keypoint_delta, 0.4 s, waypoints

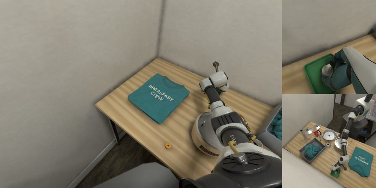R 526 600 607, -3 88 47, 100 1 5, 14, tips 15 26 124, 16 67 125, 6 44 71, -10 40 63, -21 40 56. Base. Head -23 46. Camera 624, 1 75 66, 100 -2 0

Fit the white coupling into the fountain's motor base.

R500468500515500500487499499t502519494i502481494m500500496r500500496l500500498 B500500500 E500500
